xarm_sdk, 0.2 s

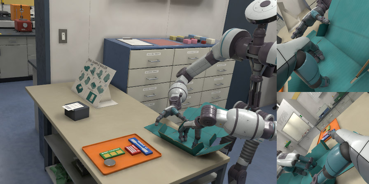R 571 -64 67, 16 97 -20, 99 -17 0, 119, tips 27 -20 150, 37 173 125, 6 179 135. L 597 103 23, 1 0 -100, 1 100 0, 60, tips 20 -19 153, 30 -99 154, 6 -99 154. Base. Camera 1571 1039 759, -51 -79 -33, -85 51 9
right.set_servo_cartesian([571.4, -63.7, 67.3, -179.8, -78.3, 80.1])
right.set_gripper_position(850)
right.move_thumb(26.6, -19.5, 149.7)
right.move_index(37.0, 172.9, 125.1)
right.move_middle(6.1, 179.1, 135.3)
left.set_servo_cartesian([597.4, 103.2, 22.8, -179.8, 0.5, 179.4])
left.set_gripper_position(428)
left.move_thumb(19.5, -18.7, 152.9)
left.move_index(29.9, -98.9, 154.3)
left.move_middle(5.9, -99.1, 154.4)
base.move(0.0, 0.0, 0.0)

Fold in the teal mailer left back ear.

right.set_servo_cartesian([597.7, -60.8, 57.8, -169.9, -76.7, 68.9])
right.move_thumb(21.3, -8.7, 153.7)
right.move_index(37.7, 177.0, 120.1)
right.move_middle(6.1, 179.3, 135.2)
left.set_servo_cartesian([594.2, 103.7, 10.0, -179.4, -0.1, 179.2])
left.set_gripper_position(398)
left.move_thumb(23.8, -22.5, 153.1)
left.move_index(30.9, -98.2, 154.5)
left.move_middle(4.9, -99.1, 154.4)
